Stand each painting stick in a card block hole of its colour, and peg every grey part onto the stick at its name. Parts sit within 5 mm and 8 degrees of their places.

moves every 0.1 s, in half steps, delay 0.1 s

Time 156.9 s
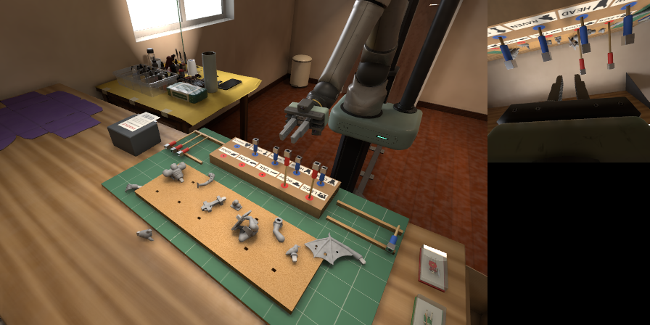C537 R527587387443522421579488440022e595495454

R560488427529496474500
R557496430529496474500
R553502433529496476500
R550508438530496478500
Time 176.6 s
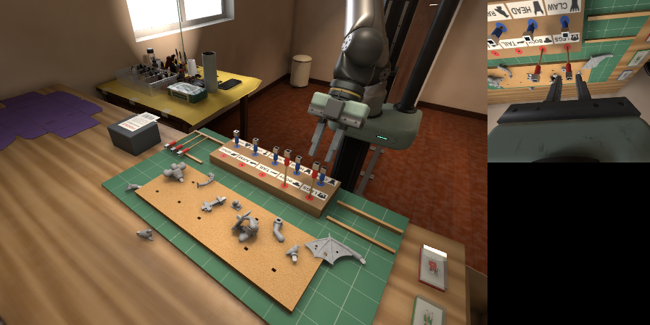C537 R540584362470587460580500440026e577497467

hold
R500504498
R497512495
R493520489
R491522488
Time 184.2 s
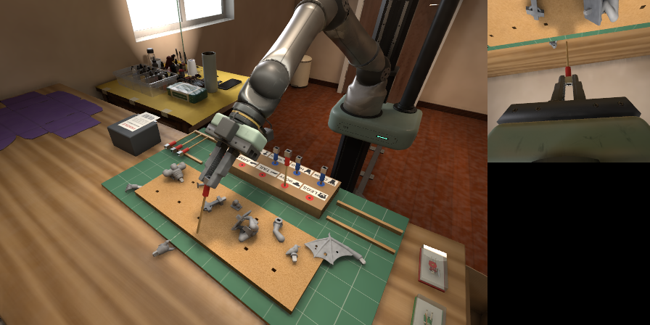C537 R481583340449564443575500433013e555524450

hold
hold
R500492500
R502484500
R509468504
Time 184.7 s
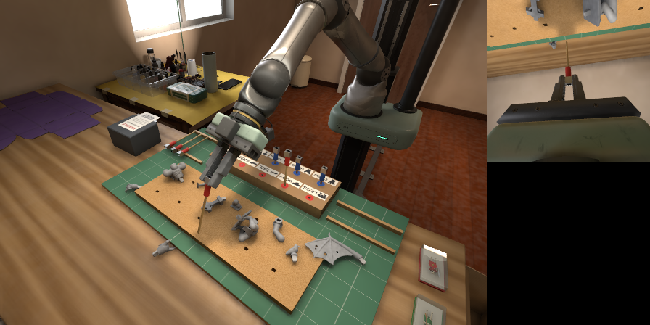C537 R481582340449564443575500433013e555523450

R520458507501500498500e506480517
R545456515505498495500e515466525
R568462524509496494500e528450530
R590470531512496491500e537444534
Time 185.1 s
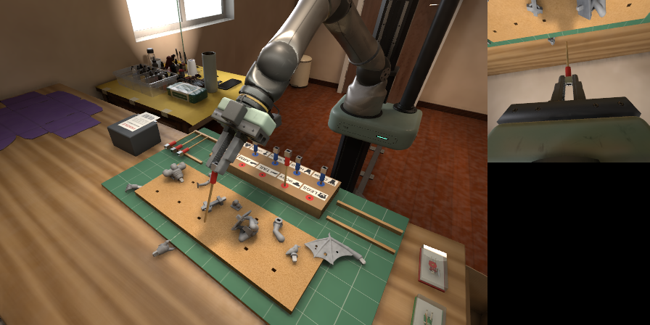C537 R486574342451566444575499434013e557518454

R597482533512498491500e541446533
R600492535514496488500e543450530
R602498536515496488500e542456528
R602508536515496488500e539462525
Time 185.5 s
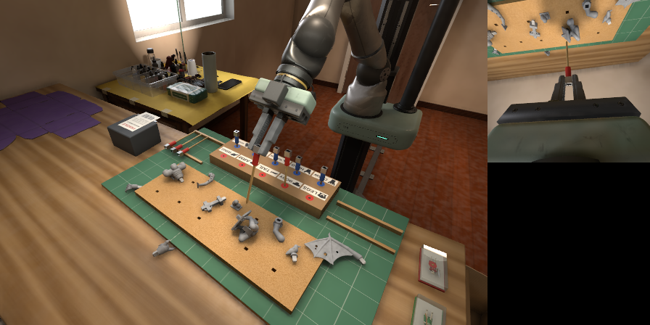C537 R507569349457574448577500436013e567506461

R602516536515496488500e536468522
R595524534515496488500e531476517
R584532530515498488500e523484511
R559538520512498491500
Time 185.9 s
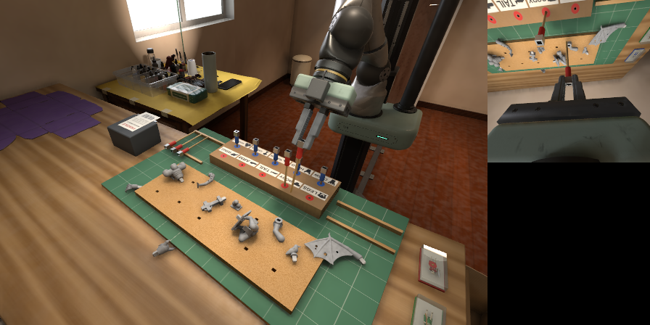C537 R529572356465583456579501438013e575499465

R534536512507498494500
R516528506
R505516503
R500508500
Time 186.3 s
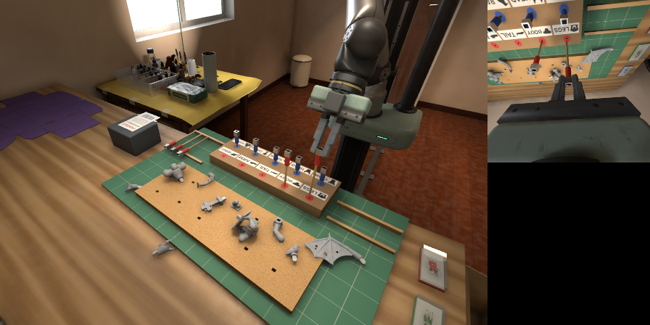C537 R538580360469587460579500439013e577498465

hold
hold
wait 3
R500502502
R500508502
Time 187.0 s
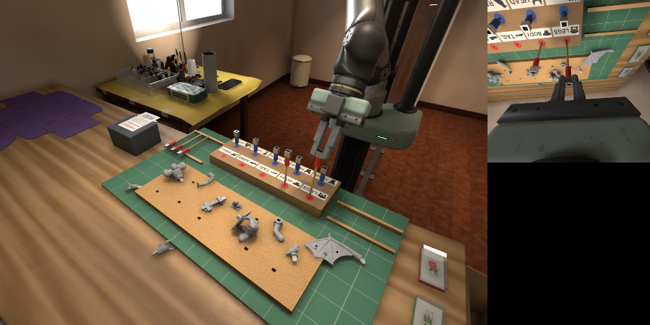C537 R538581360469587460579500439013e577498465

R500510500
R500512500
R500512500
R500512500
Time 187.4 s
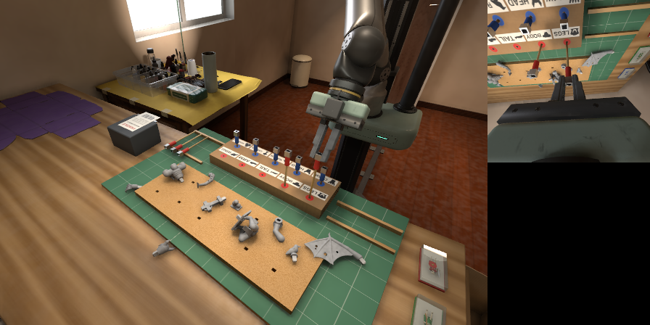C537 R538583360469587460579500439013e577498465

R500512500
R500510500
R500510500
R500512500
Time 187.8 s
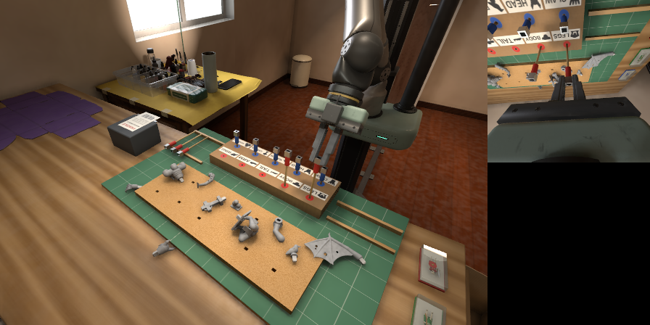C537 R538585360469587460579500439013e576499464

R500512500
R500510500
R500510500
hold
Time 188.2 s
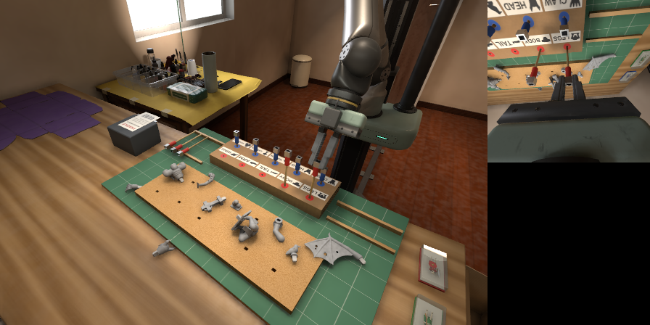C537 R538588360469587460579500439013e576499463

hold
hold
R500500500498500499512
hold
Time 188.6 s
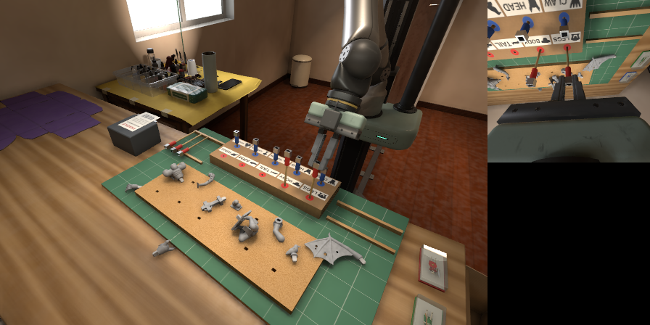C537 R538588360470586460579500439018e576499463

R500500502500500500500
hold
hold
R500494502
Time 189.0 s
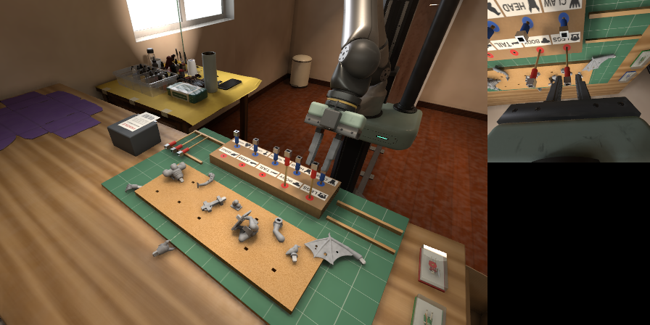C537 R538588360470586460579499439025e576499463

R503486505
R509478512
R512474514
R507476511
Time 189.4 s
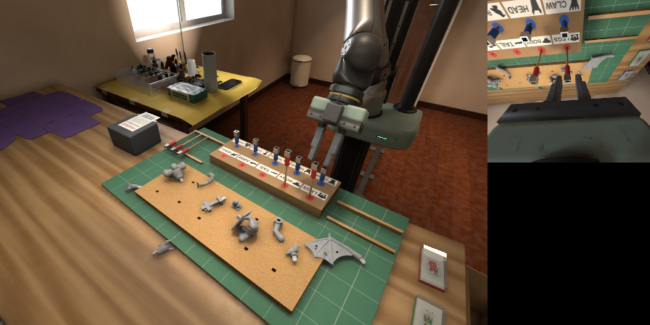C537 R540585362470586460579500439025e577498465

R504484507
hold
hold
hold
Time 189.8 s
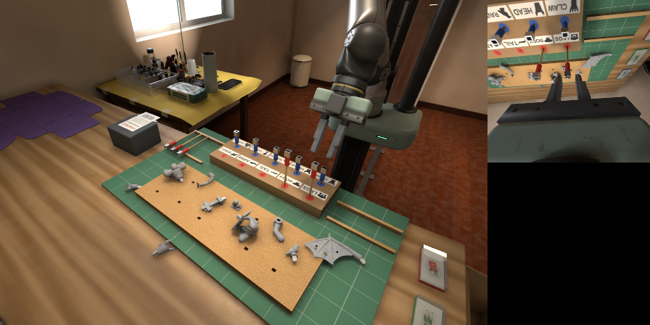C537 R541582363470586460579499439025e579496467

R486500495499500502492
R468502487498496507500
R445506477497492511500
R423510472496490516500e460528481
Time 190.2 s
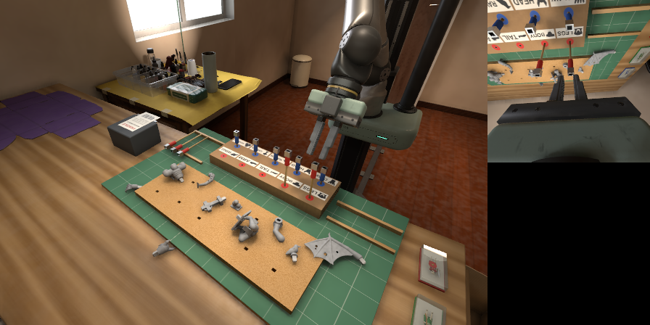C537 R536582361468585458581502441017e578497466

R411516467496488517500e453536479
R404518464495488520500e454540474
R404522464495488522500
R407526466497488521500
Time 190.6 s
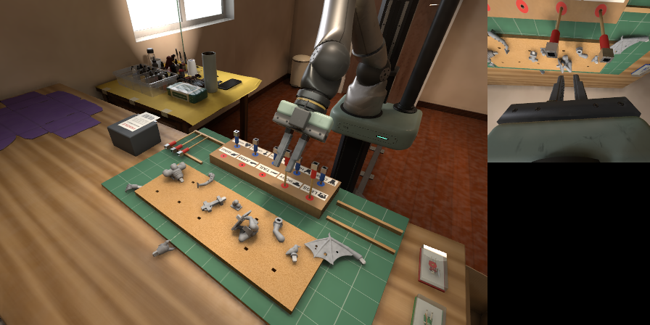C537 R516586354460579453585511448017e568504462

R407532466497488519500
R407534466497488519500
R409536467497488521500
R411538467498490523500
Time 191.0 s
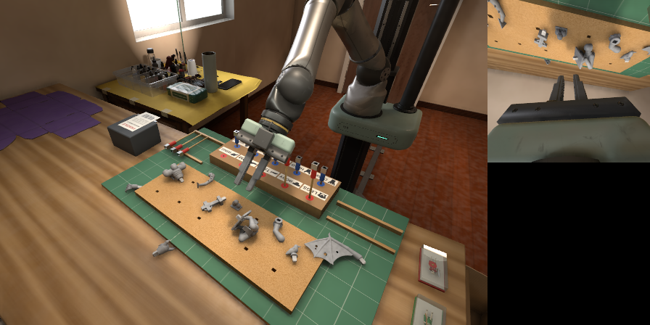C537 R495593347454571447587523456017e559516455

R411542467498492523500
R413544466498492523500
R416546468500492523500
R420546471500492523500e471588466
